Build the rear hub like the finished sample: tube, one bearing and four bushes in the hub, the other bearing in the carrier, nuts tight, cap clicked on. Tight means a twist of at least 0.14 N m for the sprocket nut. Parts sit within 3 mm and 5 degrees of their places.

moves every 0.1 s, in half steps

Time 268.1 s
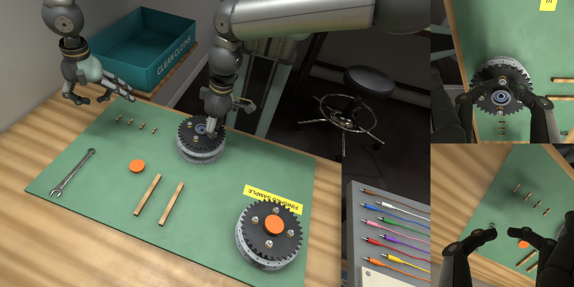C550 R425620384500600500594500533015t500483629i523602629m500516631r477602629e411523450 L512629373500600500460500408021t500520645i523397629m500482646r477399631e570524344

hold
hold
L504500500
hold
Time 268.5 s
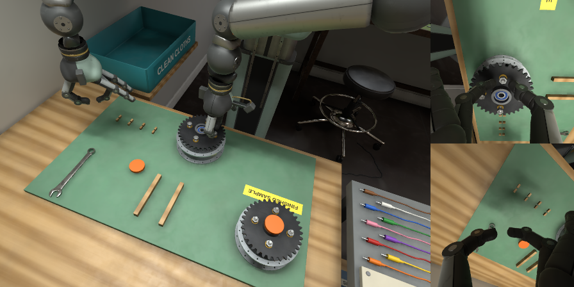C550 R424621384500600500594500533015t500483629i523602629m500516631r477602629e411523451 L511628373500600500460500408021t500520645i523397629m500482646r477399631e570524344

hold
hold
R505498502 L503498501
L504498500
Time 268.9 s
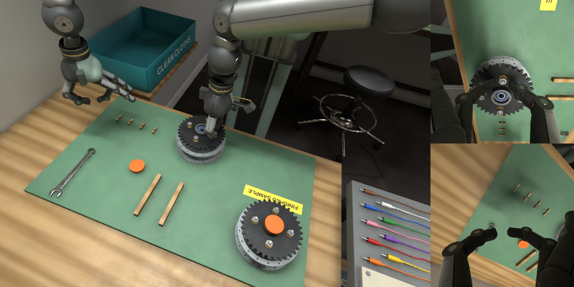C550 R425621384500600500594500533015t500483629i523602629m500516631r477602629e411523450 L511629373500600500460500408021t500520645i523397629m500482646r477399631e570524344

R504496500
hold
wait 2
Rt500498502m500502502
Rt500486512m500514511
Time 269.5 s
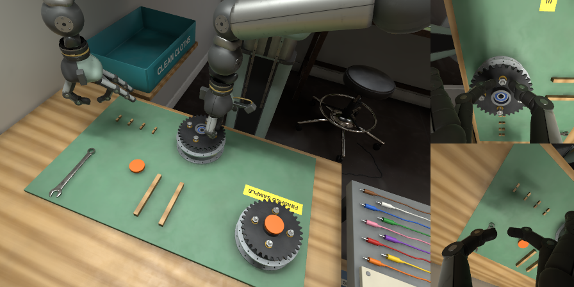C550 R425620384500600500594500533018t500482630i523602629m500517632r477602629e411523450 L512628373500600500460500408021t500520645i523397629m500482646r477399631e571524344

Rt500468518m500535518
Rt500453514m500547513
Rt500457506m500542504
Rm500526498
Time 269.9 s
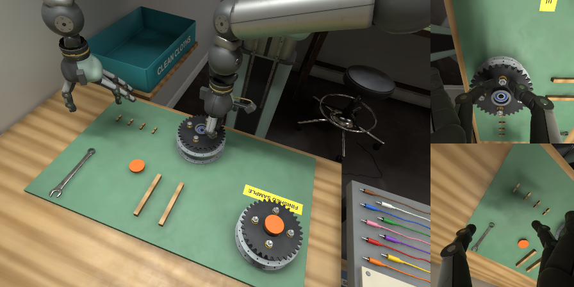C550 R425620384500600500594500533113t500436648i523602629m500567648r477602629e411523450 L512628373500600500460500408021t500520645i523397629m500482646r477399631e571524344

Rt500483497
hold
hold
Rt500502499m500497500 L503504501500476500500t500499500
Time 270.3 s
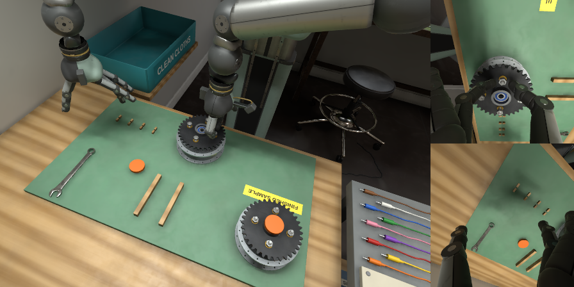C550 R425620384500600500594500533126t500425646i523602629m500573647r477602629e411523450 L512629373500600500462500408021t500520645i523397629m500482646r477399631e570524344

Rt500506500m500493500 L503508501500448500500
Rt500509499m500491499 L503506501500418500500
Rt500510499m500490499 L501502502500394500500t500499500m500501500r500498498e503518496
Rt500509499m500490499 L503502501498390501500t500498499i500501501m500503499e496506502
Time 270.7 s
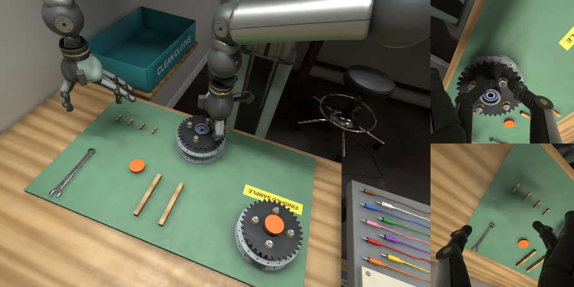C550 R425620384500600500594500533108t500436645i523602629m500561646r477602629e411523450 L512630373500600500526500403019t500519645i523397629m500482646r477400631e571529343

Rt500508500m500490500 L501504502498400501500t500495499i500503503m500508498r500501500e495494503
Rt500507500m500490500 L501504502500432500500t500498500i500501500m500502500r500498498
Rt500506500m500489501 L502502499500476500500t500501500m500498501
Rt500507499m500488500 L502502499500538500500t500497499i500500499m500501500r500496497e494486505
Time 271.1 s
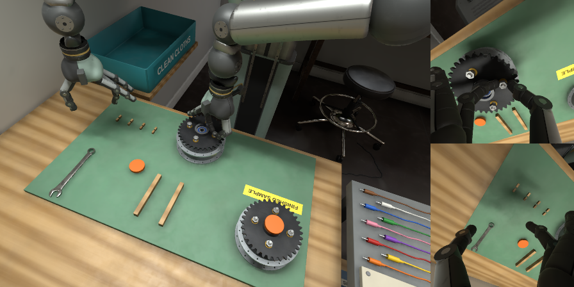C550 R425620384500600500594500533087t500444645i523602629m500549647r477602629e411523450 L512631373500600500558500419013t500518644i523401632m500488645r477401633e571528343

Rt500507499m500488500 L502502499500590500500t500493498i500501501m500507498r500501500
Rt500508500m500490500 L503500501500614500500t500492497i500504503m500511496r500505504
Rt500508500m500495500 L503498501500618500500i500505504m500510496r500506505
Rt500509500m500497500 L503498501501620502500t500493498i500506504m500511496r500506505e488466512
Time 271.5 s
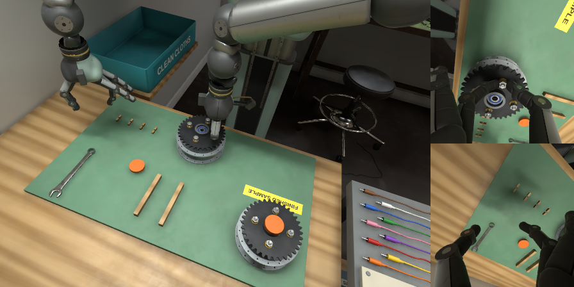C550 R425620384500600500594500533069t500452645i523602629m500538647r477602629e411523450 L512631373500600500479500402009t500515643i523406636m500489645r477405636e569523345

Rt500509500 L504498500501620502500i500506504r500507505
Rt500498500m500498500 L504498498500618500500i500505503
Rt500502500i500499501m500492499r500498502 L502498499500616500500t500493498i500506504
Rt500502500i500501500m500499500r500501500 L502498499500616500500i500506504m500512495r500503502e485466519
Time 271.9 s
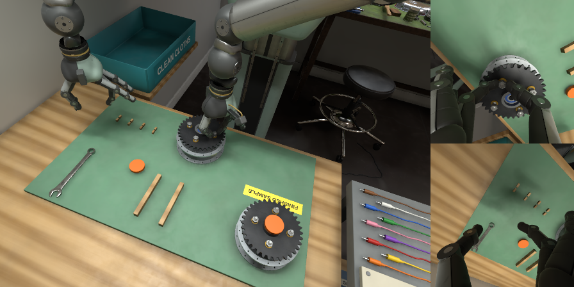C550 R425620384500600500594500533061t500455645i523602629m500534646r477602630e411523450 L512631373500600500411500454008t500514644i523413641m500488645r477411640e567515348

Rt500505500m500502500 L504498498500604500500t500495498i500504502m500509496r500502501
Rt500505500 L504496498500566500500t500498499i500499499m500503499r500501500
Rt500501500i500499501m500498500 L503494501501522502500t500501500i500496497m500499500r500498499
Rt500504500i500497502m500491499r500499501 L502492504501462502500
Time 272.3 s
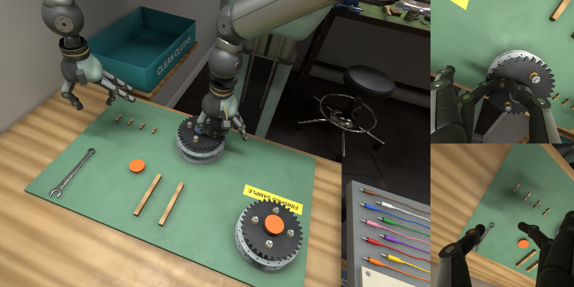C550 R425620384500600500594500533058t500459645i523603629m500535646r477602630e411523450 L512630373500600500401500489011t500515644i523413641m500487646r477411640e565511350

Rt500501500i500499500m500501500r500501499 L502492504500410500500t500501500m500499500
Rt500502500 L502496504500384500500t500501500e512532483
L501500502500382500500t500502500m500499500
Ri500501500r500502498 L501500502500382500500
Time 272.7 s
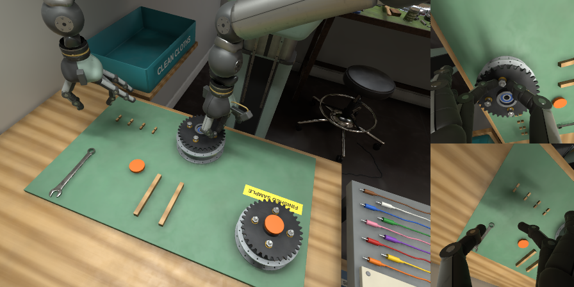C550 R425620384500600500594500533058t500461645i523602629m500536646r477601631e411523450 L512630373500600500442500418014t500517644i523411640m500485646r477410640e568517347

L501500502499380498500e505532488
L504500503499382498500i500496498m500499500r500497498
Ri500499500 L504500503500384500500t500500501i500486490m500499501r500487489
L501502502498390501500t500498500i500488491m500503499r500488490e504530494
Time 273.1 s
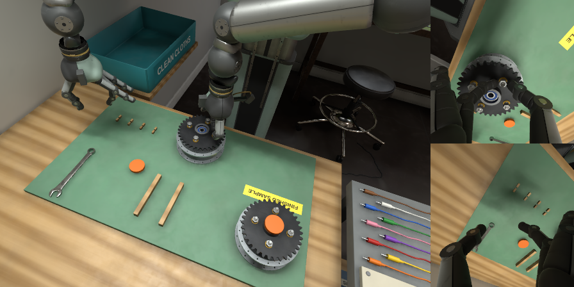C550 R425620384500600500594500533058t500461645i523601630m500537646r477601631e411523450 L512630373500600500526500403015t500518645i523403634m500485646r477405636e570524344

Ri500501499 L501504502498400501500t500495498i500496497m500509497r500494495
Ri500502498 L501504502500432500500t500492497i500504503m500513495r500501501
Lt500492497i500508506m500511496r500504503
Ri500504497 L503500501500536500500i500507505r500505504
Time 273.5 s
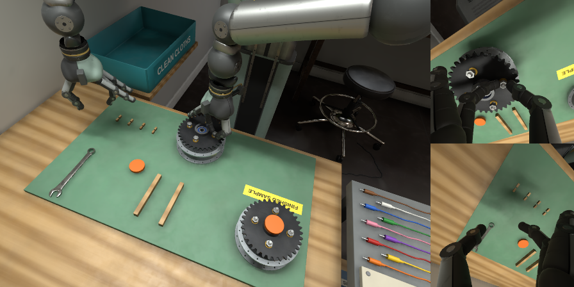C550 R425620384500600500594500533058t500461645i523599632m500537646r477601631e411523450 L511631373500600500558500419009t500516644i523406636m500490645r477406637e571528343

L503500501500590500500t500492497i500507505r500505503e492478506
Ri500503497 L503500501500614500500i500507504m500510496r500504503
Ri500501499 L503500501500618500500i500507504r500504502e486464513
L504498500500618500500i500506504r500504503
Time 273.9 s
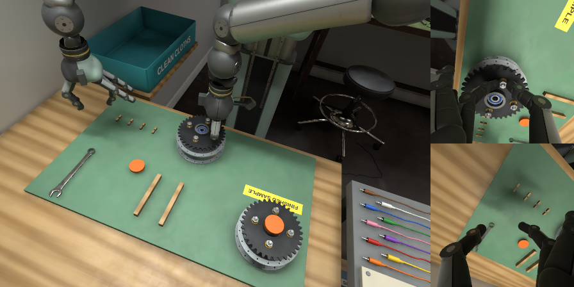C550 R425620384500600500594500533058t500461645i523603629m500537646r477601631e411523450 L512631373500600500479500402009t500515644i523414641m500489645r477412640e569522345

L504498498501618502500i500507504r500503502
L502498499501618502500i500505502r500503502
L502500499500618500500i500502501m500511496r500499499e484466517
L502498499500614500500t500493498i500502501
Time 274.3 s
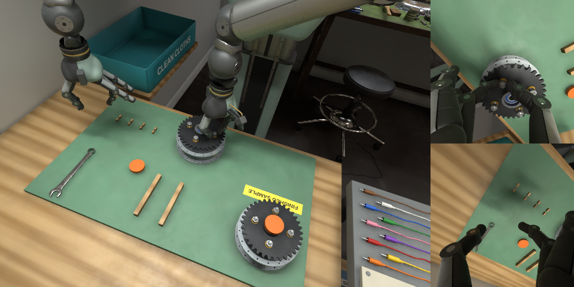C550 R425620384500600500594500533058t500461645i523603629m500537646r477601631e411523450 L512631373500600500411500454009t500515644i523419644m500489645r477416643e567515348

L502498499500604500500t500495498i500502501m500509497r500497498
L502496499501568502500t500498500i500501500m500503499r500499499
L503494501501522502500t500501500m500500499r500499500
L504494503500462500500m500500499
